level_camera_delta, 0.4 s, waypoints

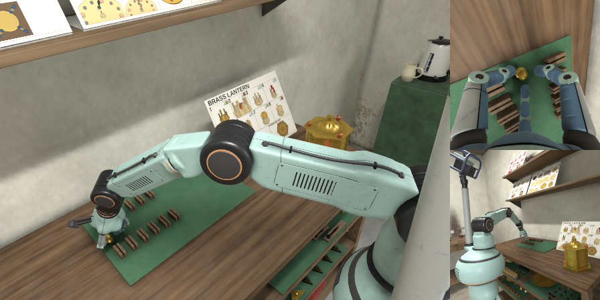R -396 736 634, -34 91 22, 8 -21 97, 37, tips 0 -27 146, 23 13 147, -23 13 146. Base. Camera 1587, -3 57 82, 100 5 0

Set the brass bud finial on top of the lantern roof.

R500516500500500500485t500507501i492496500m507495500 B500500500
